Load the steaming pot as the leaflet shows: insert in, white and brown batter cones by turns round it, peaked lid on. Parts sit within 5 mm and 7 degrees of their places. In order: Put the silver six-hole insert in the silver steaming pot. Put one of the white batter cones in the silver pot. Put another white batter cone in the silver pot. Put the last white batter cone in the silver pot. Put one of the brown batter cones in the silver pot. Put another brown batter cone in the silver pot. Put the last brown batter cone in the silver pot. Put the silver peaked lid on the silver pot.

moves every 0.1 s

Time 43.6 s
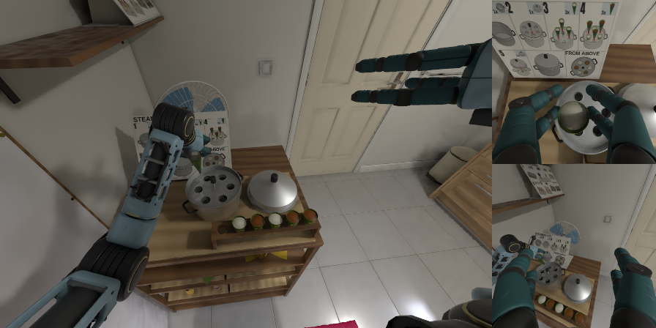C543 R554520321455529584588503547112t519434631i519566631m481566631r481434631e617571273 L458594373493582557599501512031t518524630i519477630m481473631r481526631e438592281

L506526526
L502522511
hold
hold
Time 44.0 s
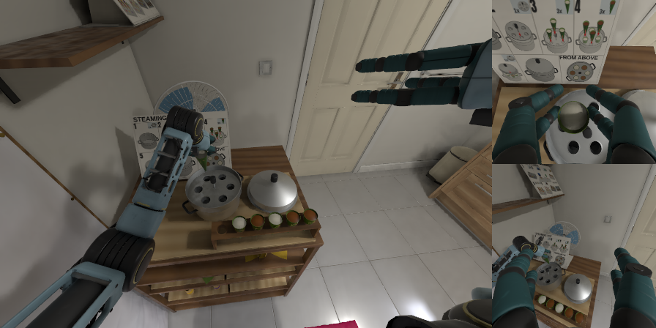C543 R553520321455529584588503547112t519434631i519566631m481566631r481434631e617571273 L460601380493582557599500512031t518524630i519477630m481473631r481526631e441590283

L498503499500500500500
hold
hold
hold
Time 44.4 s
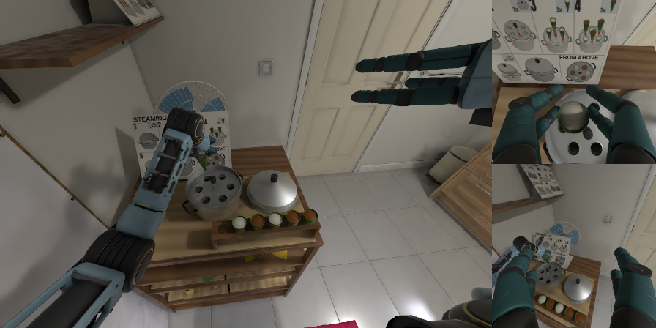C543 R553520321455529584588503547112t519434631i519566631m481566631r481434631e617571273 L460601380493582557599500512031t518524630i519477630m481473631r481526631e441590283

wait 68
L499501499499500500500
L499507502495500499500
L500515504491500499500
L500528505489500498500
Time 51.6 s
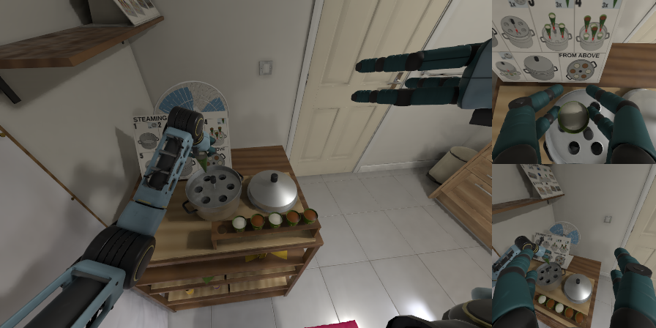C543 R554520321455529584588503547112t519434631i519566631m481566631r481434631e617571273 L460604381493585553599501512031t518524630i519477630m481473631r481526631e442588284

L500538504489500498500
L499547502
L499550500
L499545498499500500500t500501500i500498500m500503499r500497500
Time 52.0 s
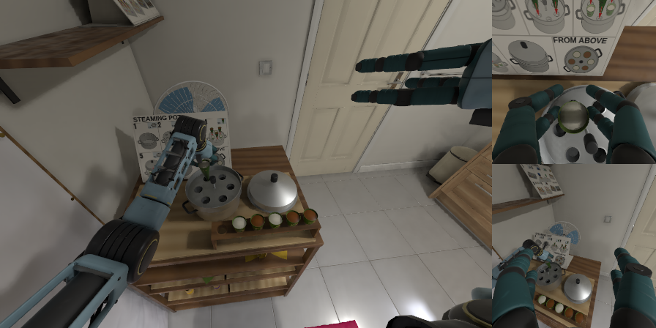C543 R553520321455529584588503547112t519434631i519566631m481566631r481434631e617571273 L460618382495589544599500512031t518524630i519477630m481473631r481526631e444586285

L499535498t500503500i500496500m500500499r500501500
L499522498t500504501i500494501m500498500r500502500
L499512498t500507500i500492500m500495500r500506500
Lt500506500i500494500m500495500
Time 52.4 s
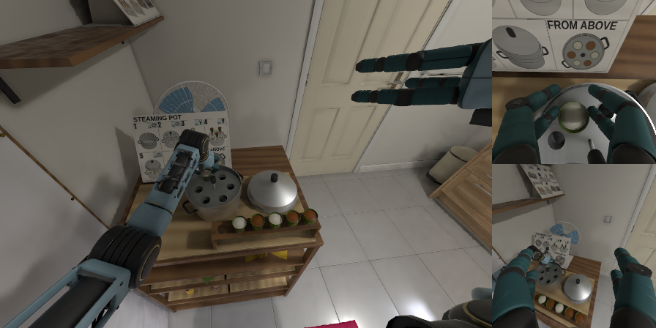C543 R554520321455529584588503547112t519434631i519566631m481566631r481434631e617571273 L460627382494590544599500512041t518529631i519472631m481471631r481529631e444588284

Li500496500m500497500
L499501499r500501500
hold
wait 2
L500486498
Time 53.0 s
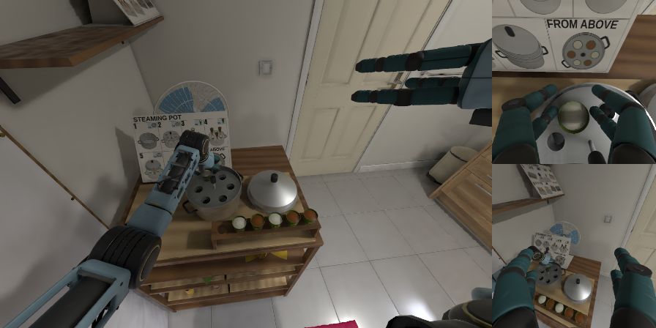C543 R553520321455529584588503547112t519434631i519566631m481566631r481434631e617571273 L460627382494590544599500512048t518533631i519468631m481468631r481532631e444588284

L502472496500501500500e496492505
L512460488501503500500
L523459478502507500500
L536469468503513500500
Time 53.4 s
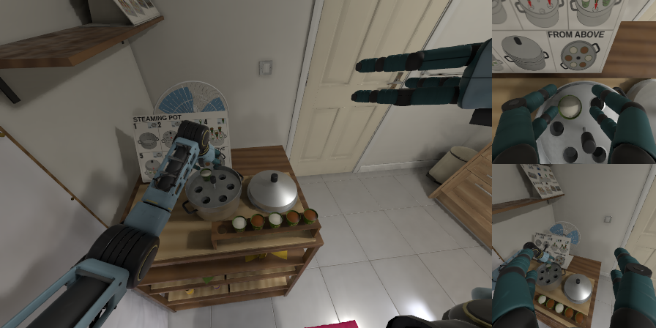C543 R553520321455529584588503547112t519434631i519566631m481566631r481434631e617571273 L463616379496589545600500509048t518533631i519468631m481468631r481532631e443589283

L544482462504518500500t500501500i500498500m500498500r500502500
L548493459505521500500
L549498459505523499500
L548499459505524499500
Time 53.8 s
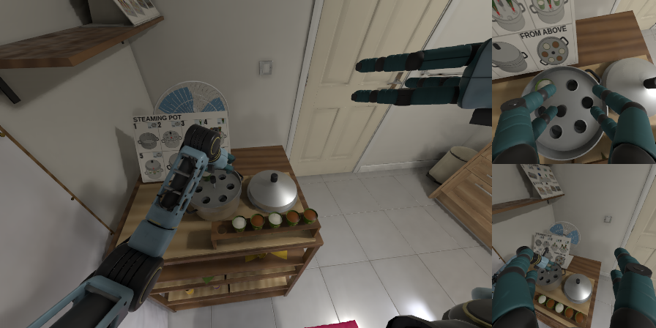C543 R553520321455529584588503547112t519434631i519566631m481566631r481434631e617571273 L478611367506586550599501487050t518533631i519467631m481467631r481534631e444598277

L548499459505524498500e502518482
L548500459505524498500e502516483
L548500459505524497500e502514485
L548500459505524497500
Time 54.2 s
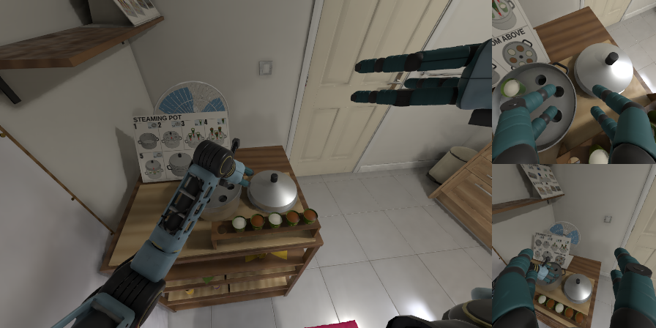C543 R553520321455529584588503547112t519434631i519566631m481566631r481434631e617571273 L495611354521583552592501461051t518533631i519467631m481466631r481534631e445605270

L548500460505525496500
L548500460504525496500
L548501460504524496500
L549507459504522496500
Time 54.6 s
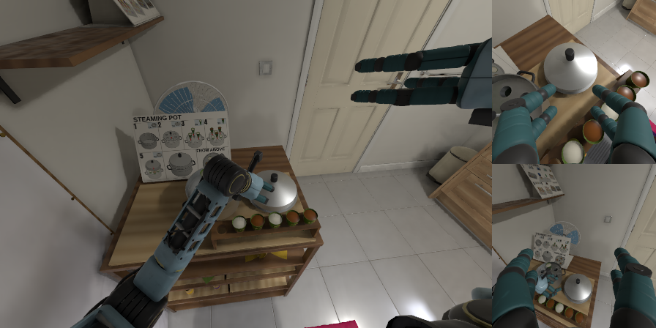C543 R553520321455529584588503547112t519434631i519566631m481566631r481434631e617571273 L511610341538579549578501437051t518533631i519467631m481466631r481534631e446608266

L548516460503519496500
L537525469502514497500
L524530479
L511524489
